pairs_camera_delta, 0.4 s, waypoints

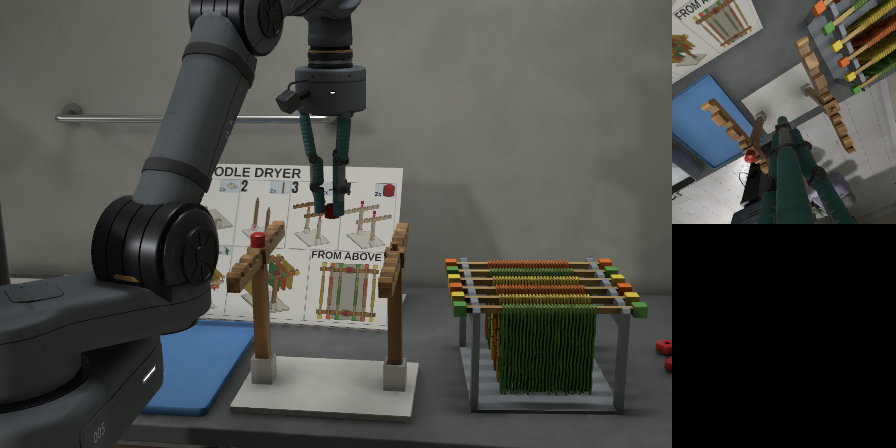R -6 -29 1254, 1 97 26, 100 -2 4, 20. Base. Camera 581, -2 -97 -26

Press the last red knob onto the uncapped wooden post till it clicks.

position x=+73 y=+17 z=-36 rotation rx=+0.0 ry=+9.0 rz=+2.0 grip=-20 | base forward=+0 left=+0 turn_left=+0.0
